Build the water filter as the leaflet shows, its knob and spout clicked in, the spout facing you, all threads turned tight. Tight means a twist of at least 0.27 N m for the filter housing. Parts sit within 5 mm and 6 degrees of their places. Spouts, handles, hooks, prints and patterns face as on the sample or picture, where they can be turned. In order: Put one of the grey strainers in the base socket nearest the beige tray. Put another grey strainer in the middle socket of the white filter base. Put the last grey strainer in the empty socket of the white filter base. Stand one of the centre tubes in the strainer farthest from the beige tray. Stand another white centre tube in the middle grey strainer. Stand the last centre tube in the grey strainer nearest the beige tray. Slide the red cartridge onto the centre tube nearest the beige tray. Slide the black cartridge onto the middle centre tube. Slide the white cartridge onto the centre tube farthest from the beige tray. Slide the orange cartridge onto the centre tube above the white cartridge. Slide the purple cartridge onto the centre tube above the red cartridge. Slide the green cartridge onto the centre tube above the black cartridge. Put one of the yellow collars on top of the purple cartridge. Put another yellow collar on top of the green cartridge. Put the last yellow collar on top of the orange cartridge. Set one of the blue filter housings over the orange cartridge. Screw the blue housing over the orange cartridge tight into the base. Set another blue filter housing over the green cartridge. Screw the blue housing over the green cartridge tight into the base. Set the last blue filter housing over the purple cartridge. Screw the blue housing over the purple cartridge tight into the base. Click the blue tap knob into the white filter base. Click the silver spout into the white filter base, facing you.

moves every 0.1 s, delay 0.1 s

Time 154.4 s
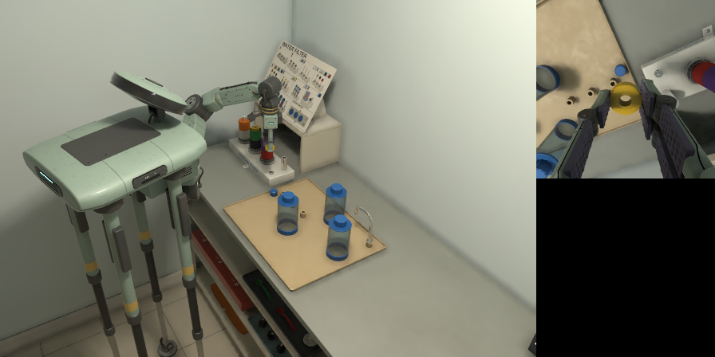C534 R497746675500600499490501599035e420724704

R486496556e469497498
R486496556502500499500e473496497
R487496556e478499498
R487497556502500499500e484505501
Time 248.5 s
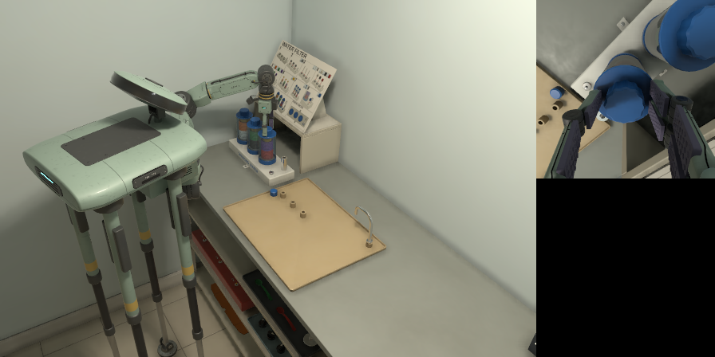C534 R495754716501600500501500600057e409719701

R500500500500443500500e501503501
R500500500500441500500
R500500500500441500500e501500500
R500500500500442500500
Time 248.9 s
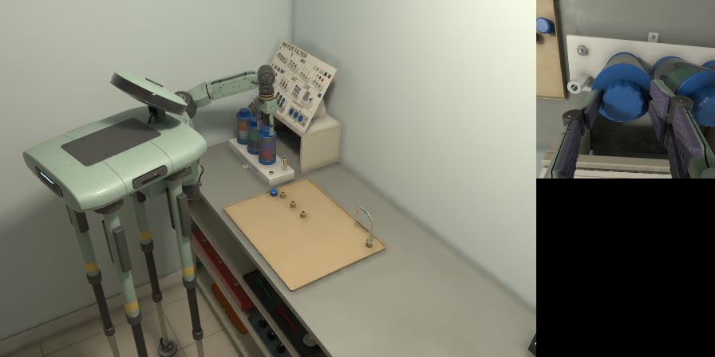C534 R495754716500600501427500568057e409719701

R500500500500442500500e501501501
R500500500500441500500e501503502
R500500500500441500500e501502502
R500500500500441500500e500501501
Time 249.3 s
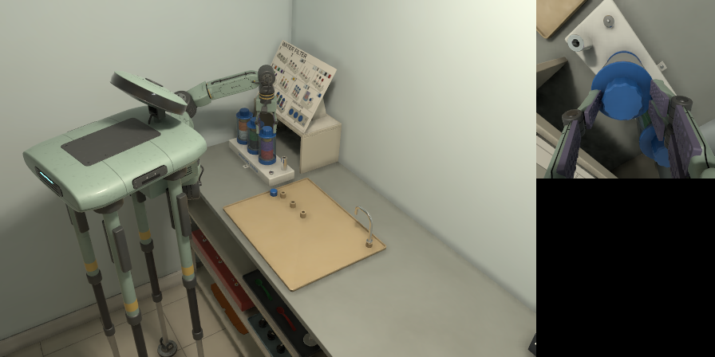C534 R494754716500600501400500491057e410720701

R500500500500442500500
R500500500500443500500e499495497
R500500500500447500500e500500500
R500500500500455500473
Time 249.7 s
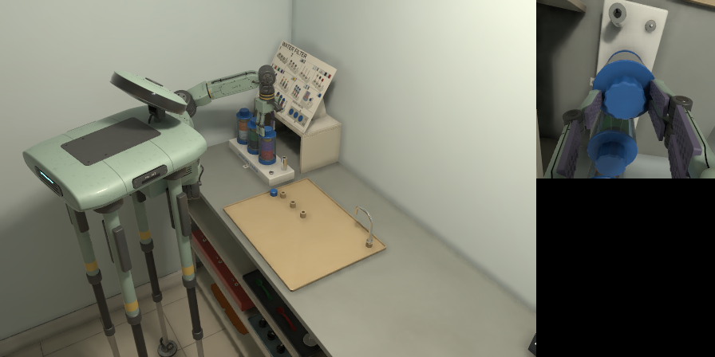C534 R494754716499600500446500416057e410719701

R500501500500472500500
R500501500501493500500
R500501500500520500500
R500501500500541500500
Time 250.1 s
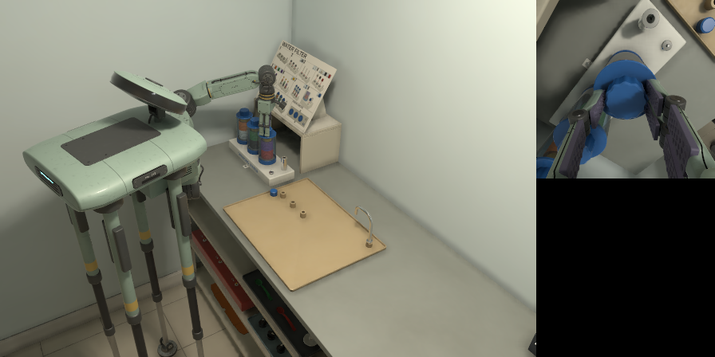C534 R495755716499600500464500407044e410719701

R500501500500552500500e503517509
R500501500500554500500
R500501500500554500500
R499501499500554500500e504516507
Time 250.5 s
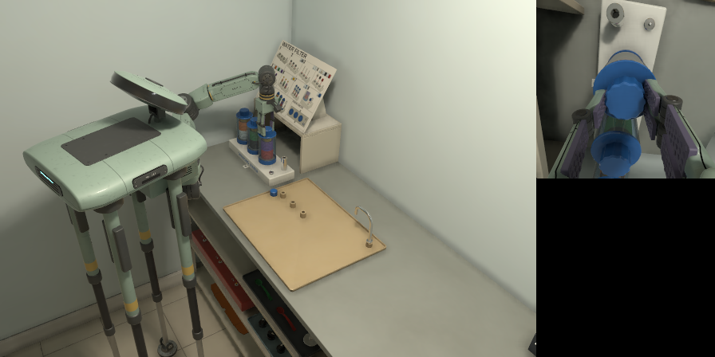C534 R495755717500600501411500454043e412727705

R499501499499555500500e500506502
R498501499499556500500e498501500
R498501499500555500500e498502501
R497501499500554500500e497500500
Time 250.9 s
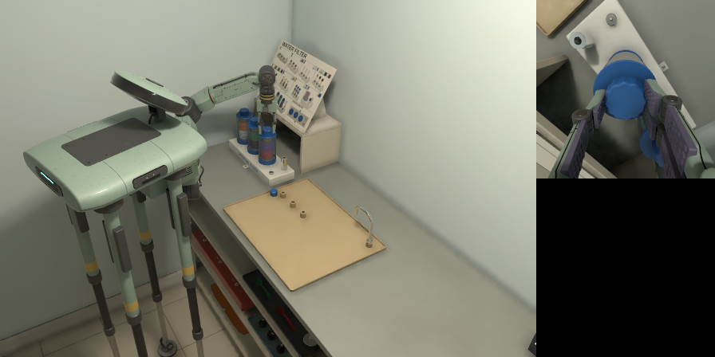C534 R495755717500600501404500529043e412728706

R497501499500555500500e498502501
R497501499500555501500e497498499
R496501499500555501500e499502501
R496501500500554501500e498500500
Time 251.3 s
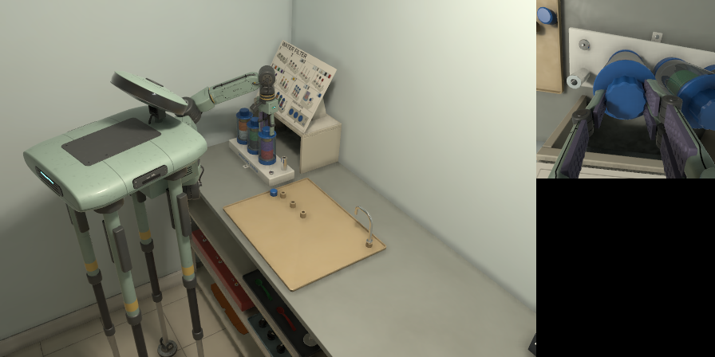C534 R496755716501600501453500588043e412728706

R495501500500554501500e497498499
R495501501500555501500e500503501
R495501501500554501500e499500500
R495501502501554501500e501501501
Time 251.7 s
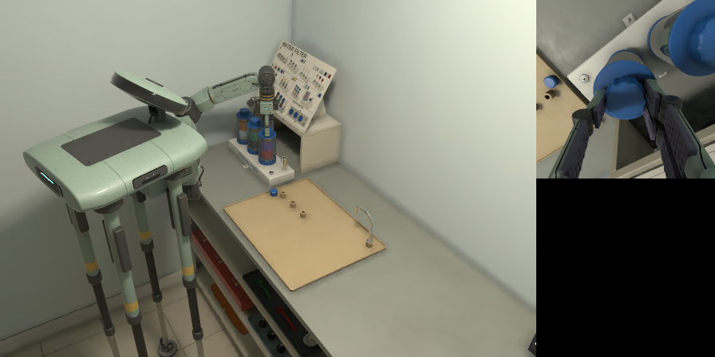C534 R496755716502600500528500596043e412729706

R495501502501554501500e498497499
R496501503501554501500e499498499
R496500503501554501500e500500500
R496500504501554501500e499498499
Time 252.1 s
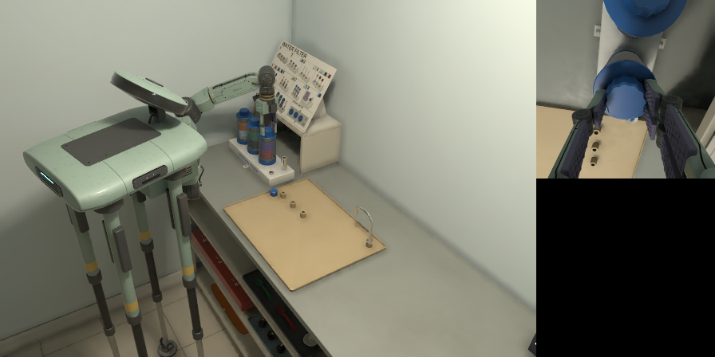C534 R495755715501600499587500549043e412729706

R497500504501555500500e499501500
R497500504501552500500e498496498
R498500504501547500500e498497499
R498500504501538500500e499502501
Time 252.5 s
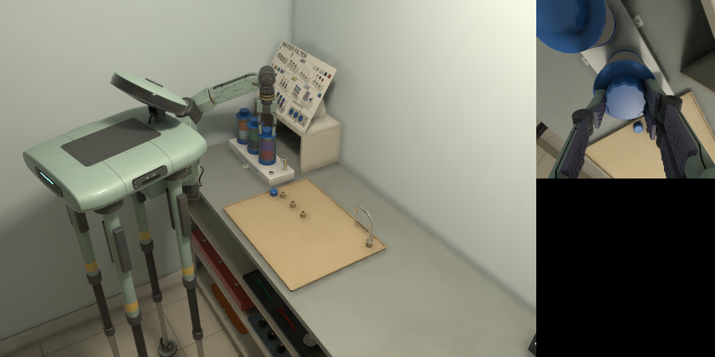C534 R495755715500600498597500475043e412728706

R498500504501527500500e500505502
R499500504501520499500e498499499
R499500504501511499500e497496498
Re497497499
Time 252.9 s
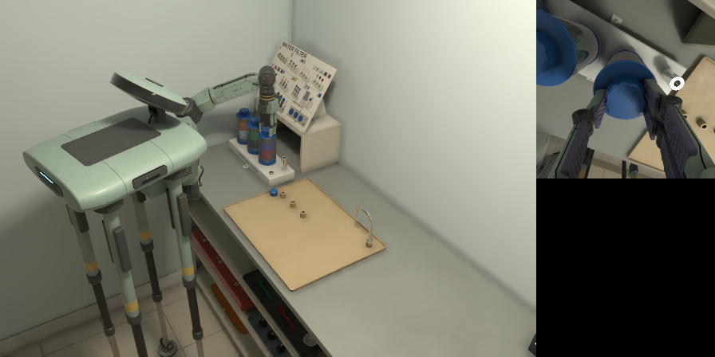C534 R495755715499600499581500442043e412729706

R499500504501501499500
hold
R499500504501501499500
R499500504501505499500
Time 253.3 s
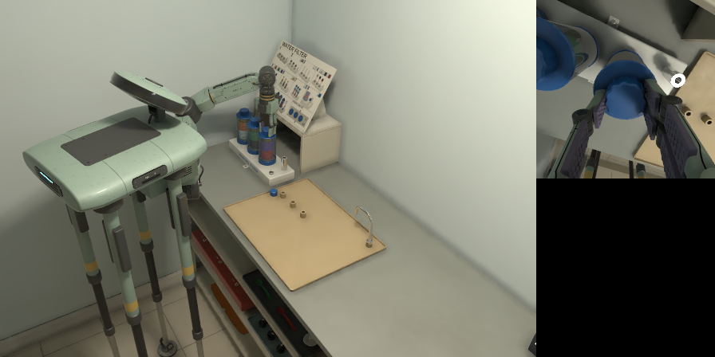C534 R495755715499600499581500441043e412728706

R499500504501509499500
R499500504501511499500
R499500503501511499500
R500500503501508499500
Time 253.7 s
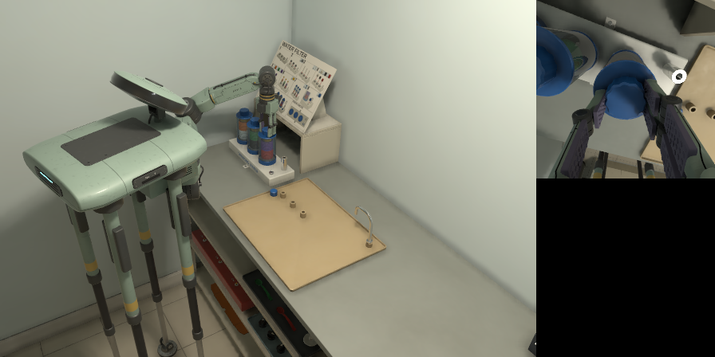C534 R495755716499600499574500433043e413730706

hold
hold
R499501504501501499511
hold
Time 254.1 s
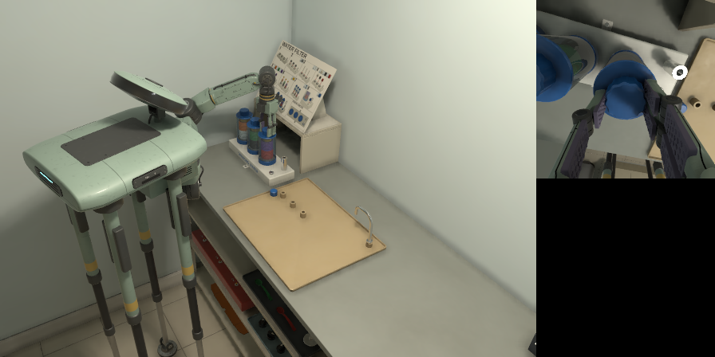C534 R495755716499600499571500430043e413730707

hold
R500498501500501500500
R501490499e502493497
R501482498500500500500e503488495
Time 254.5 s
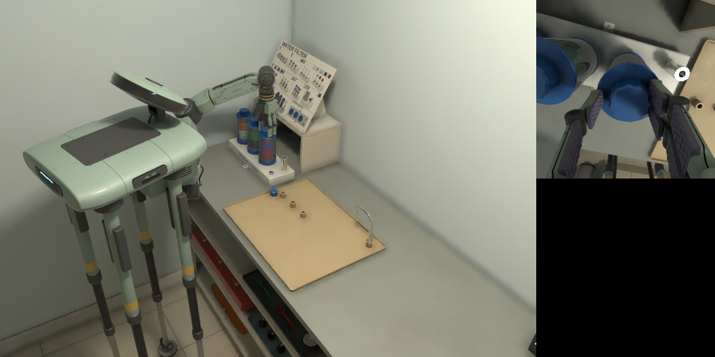C534 R494755717500600499570500429054e413729706

R501476496501497499500e502485493
R501473492503493498500
R502479486504488497500
R503488482503484496489
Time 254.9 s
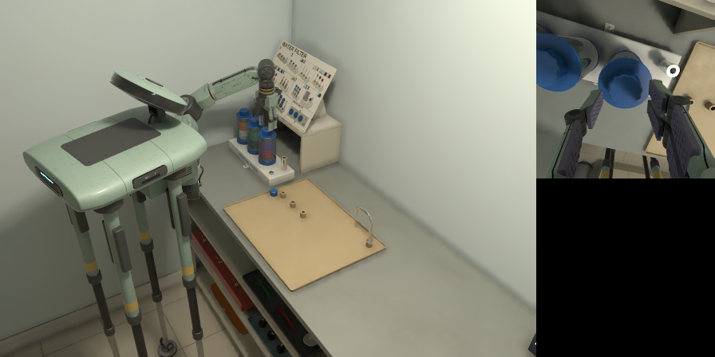C534 R495745714502600502575500434054e413723703

R503498479501482498500
R503504478500481500500e497490495
R503510478499481501500e499491495
R503514477498481501500e499493496
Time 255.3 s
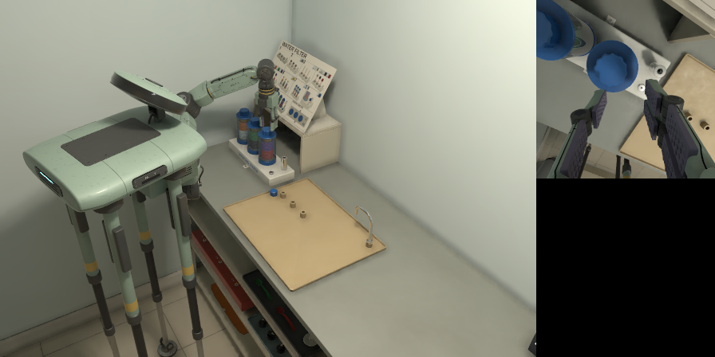C534 R496745705503600505590500456043e412719701

R503520478499481501500
R504525477500480500500
R504526477501480500500e502508505
R503527477501480500500e504511506
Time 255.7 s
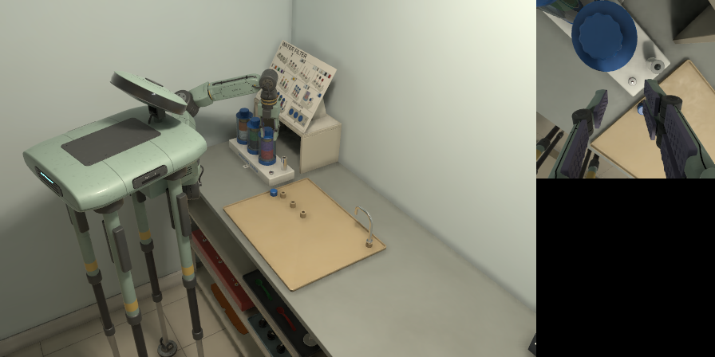C534 R498753696501600505598500482043e412719701

R503526478501481500500
R503526478502481500500e506506504
R503526477502480500500e510510506
R504526477501480500500
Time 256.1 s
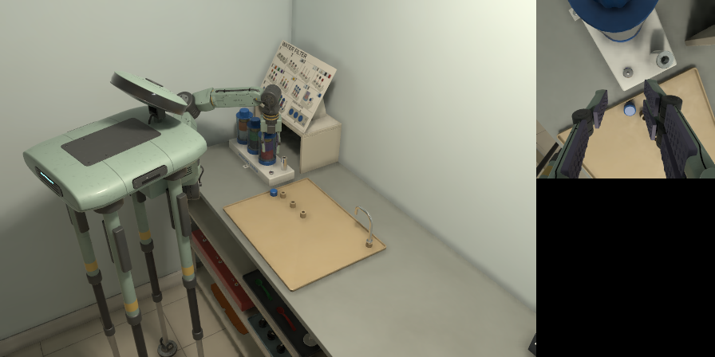C534 R499764686499600508599500510043e415723703

R504527477501480500500e511505502
R503526477501481500500e515510505
R503526477501481500500e516510505
R503526478501480501500e516505502
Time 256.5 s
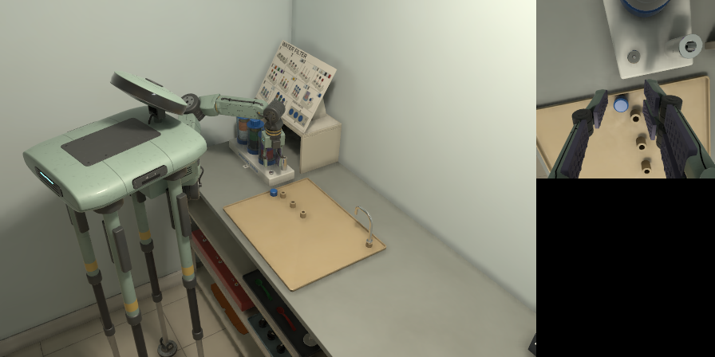C534 R500776677496600509593500537043e420726705

R503526478501480501500e519511503
R503524479501482501500e520514504
R502519483501486500500
R501512489501491500500
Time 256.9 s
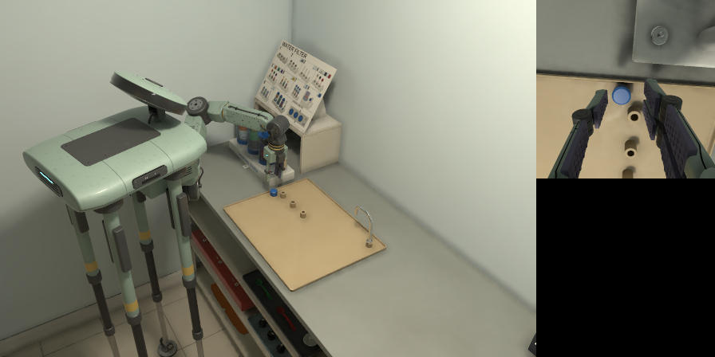C534 R502786668492599509579501561043e428729706

R500505494500495500500
hold
hold
R501505500
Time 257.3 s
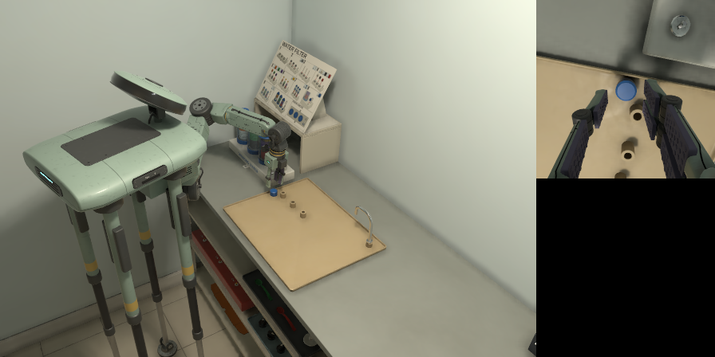C534 R502788666492599509575500566043e429729706

R501510500500501500500
R501518500
R501522500
R500520499
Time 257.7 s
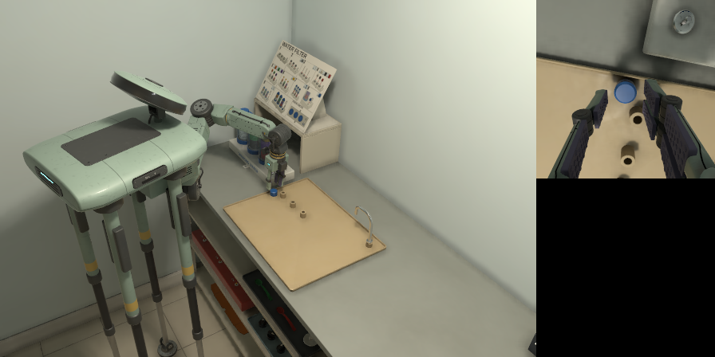C534 R502795666492599509576500565043e430733707

R500514500500501499476
R500507500
R500503500500500500500
R500501500
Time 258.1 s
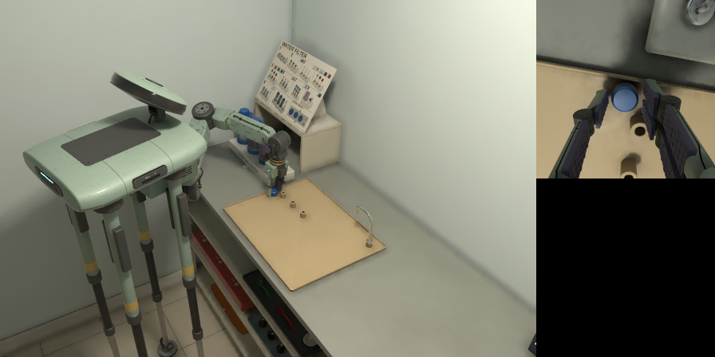C534 R502799666492599509576500565035e430735707

hold
hold
hold
hold
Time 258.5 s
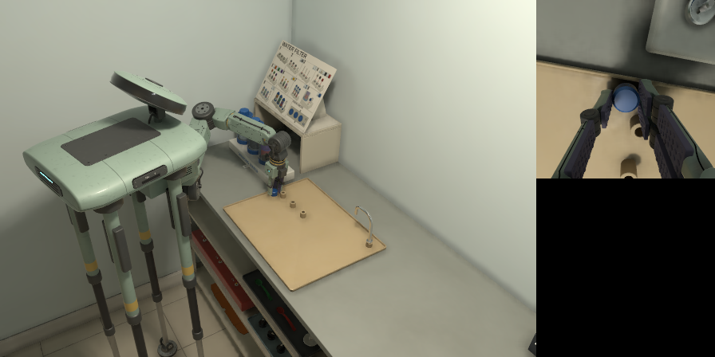C534 R502799666492599509576500565030e430735707

R500492501e498493498
R500482504e496490497
R501469513500501500500e491488497
R501462524500503500500e487489497
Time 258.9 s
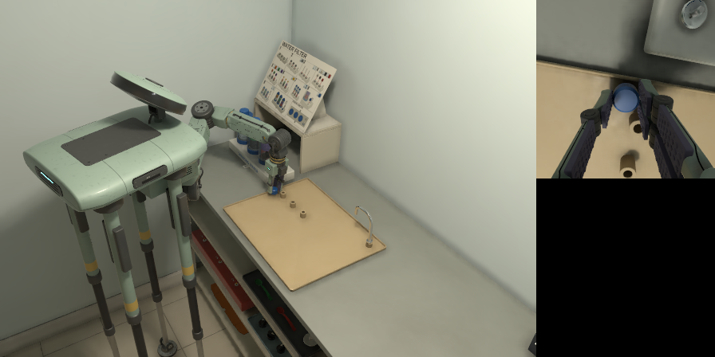C534 R502794667492599509576500565030e428732707

R501463536500504500500e484492499
R501472542500505500500e486497500
R502484537500504500500e489500501
R501493526501503500500
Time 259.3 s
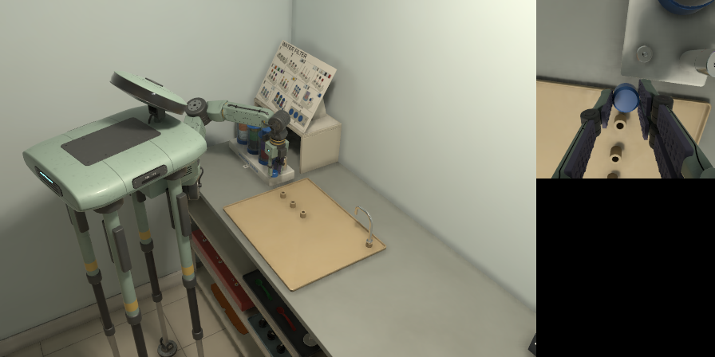C534 R503780682493599509580500560030e422730706

R501498513501502500500
hold
hold
hold
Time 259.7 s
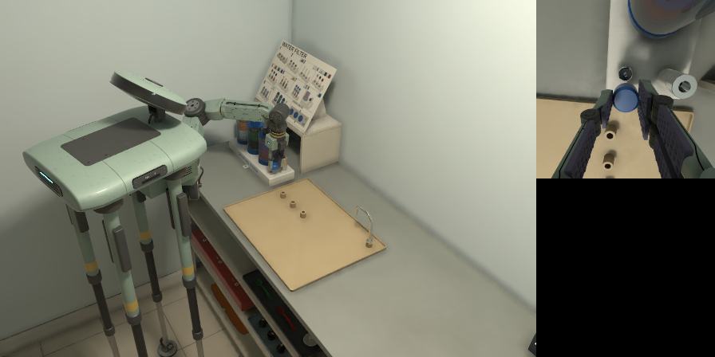C534 R503779686493599509581500558030e422730707

R496501504
R493503509
R492506512
R493509511
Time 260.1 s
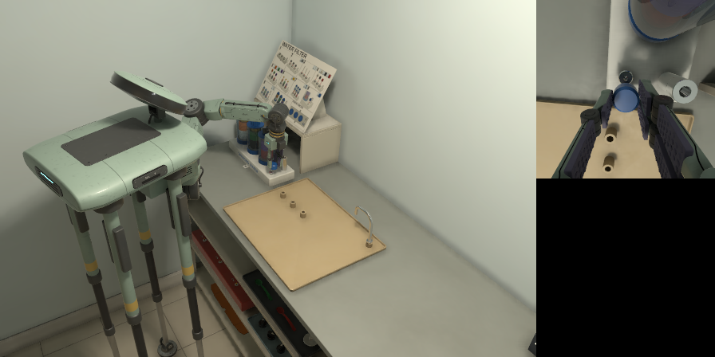C534 R501780689493599510581500558030e419732707

R495511506
R498511502
R500511500
R500511500e501502500
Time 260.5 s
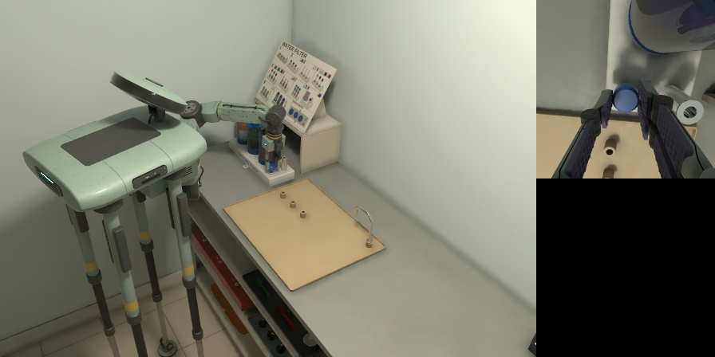C534 R500784691493599510581500558030e417735708

R500511500
R500511500
R500512500
R500515500
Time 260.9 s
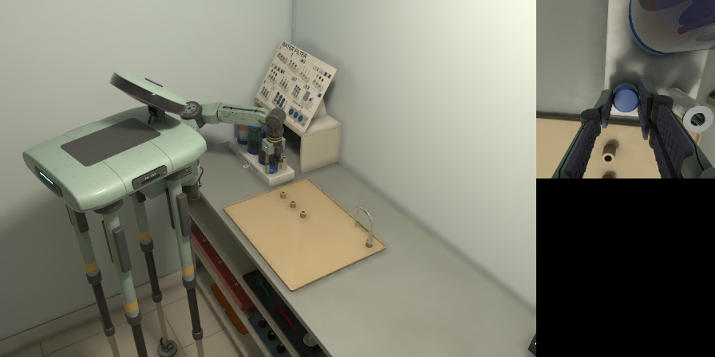C534 R500787691493599510581499558030e417735708

R500515501
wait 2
R500511501
R500507501
R500503501
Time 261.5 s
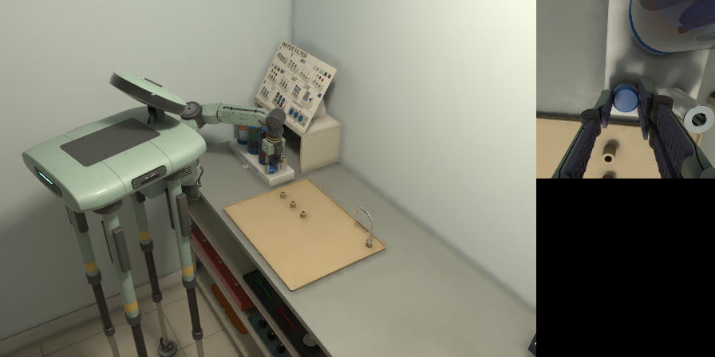C534 R500787691493599510581500558030e417735708

R500500500
R500499500
hold
hold
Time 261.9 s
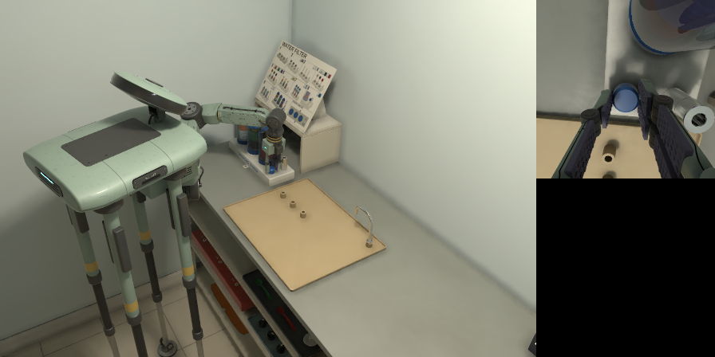C534 R500787691493599510581500558030e417735708

R500499500500500500513
R500500500
hold
R500501500
hold
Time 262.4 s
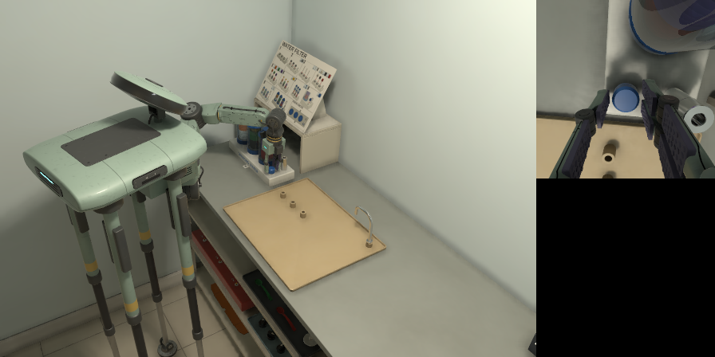C534 R500787691493599510581500558043e417735708

R500498500
R500490500e501491497
R501481500500499500500
R503470498500495500500
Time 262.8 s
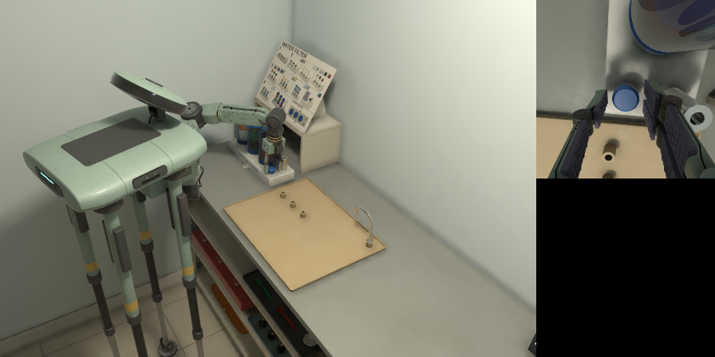C534 R500785691493599510581500558043e417733708

R505463496500489500500
R508466495500485500500e511478491
R509475494500482500489e512480491
R510485493499481500500e512485492
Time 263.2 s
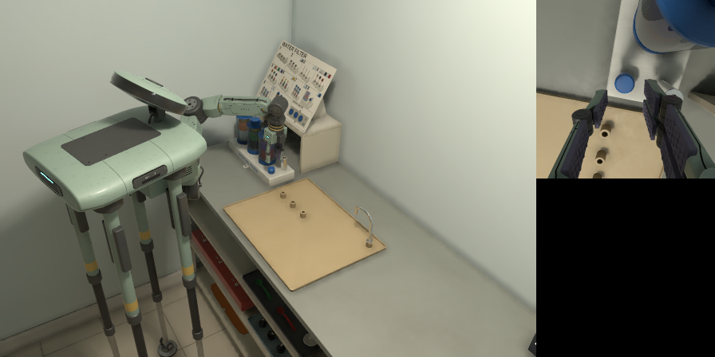C534 R502771689492599508570500571043e421725704

R510492493499481500500
R510496494500481500500
R509497494500481499500
R510498493500481499500e511502500
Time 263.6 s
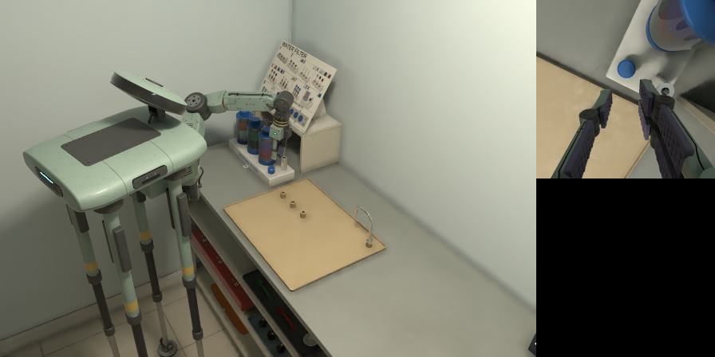C534 R506767687490599505548500588032e426721702

R510498493500480499500e513506502
R510499493500480500500
R509498493500480500500
R510498493500481499500
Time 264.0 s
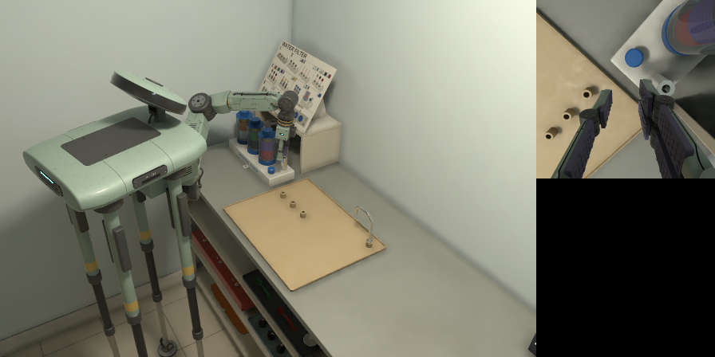C534 R510767684489599502521500598032e431722702

R510497494500481499500e509500498
R510498494500481499500e511506501
R510498493500481499500
R509498493500481500500
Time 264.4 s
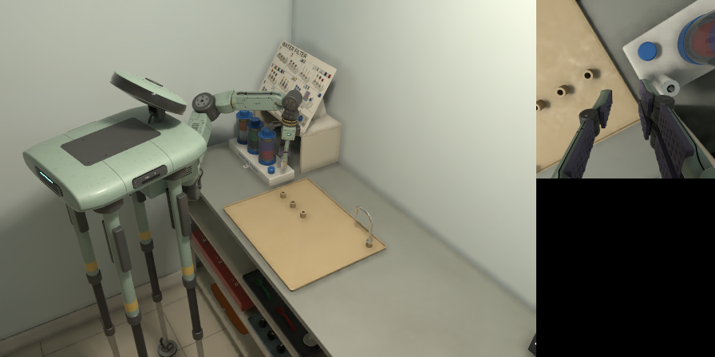C534 R515766681490600499493500600032e435722701

R509498493500481500500
R510498494500481499500
R510498494500481499500e509506500
R510497493500481499500e511506500
